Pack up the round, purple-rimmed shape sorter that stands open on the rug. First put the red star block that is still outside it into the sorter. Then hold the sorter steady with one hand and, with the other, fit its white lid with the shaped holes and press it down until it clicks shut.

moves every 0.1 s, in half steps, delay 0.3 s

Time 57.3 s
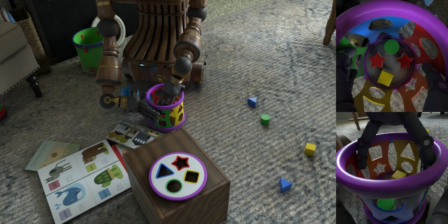C542 R470739527596524512512500401126t500400627i523598632m500598632r477598632e419665580 L479738529458591509520500598124t500567646i523432645m500425645r477428645e524666605

Rt500512508i500487508m500487508r500487508 Lt500496500m500504500r500504500
Rt500516507i500499500m500486507r500486507 Lt500495500m500504500r500503500
Rt500502501m500487504r500487504 Lt500503500m500501500
Rm500489503r500501500 Lt500499500i500504500m500505500r500505500
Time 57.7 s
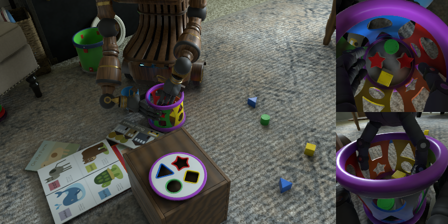C542 R470738527596524512512500401126t500414639i523585640m500584641r477584641e419665580 L479738530459591508519500598098t500559645i523445647m500444647r477444647e524666605

Rt500500501i500496502m500501499r500499500 Lt500497499i500501500m500502500r500501500
Rt500507503i500493504m500504499 Lt500496500i500502500r500501500
Rt500508504r500498501 Lt500497499i500499500r500499500
Rt500509504i500495503m500498502r500497502 Lt500498500i500501500m500501500r500501500
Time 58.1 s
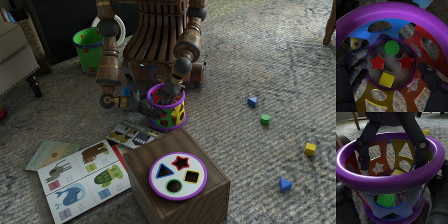C542 R470739527596524512512500401126t500415640i523585640m500573645r477577644e419665580 L479738530459591508519500598094t500559646i523448647m500447647r477448647e524666605

Ri500495503r500495502 Lt500499500i500499500m500499500r500499500
Rt500506503r500495502 Lm500499500
hold
L504494498
L510478497
L520458497
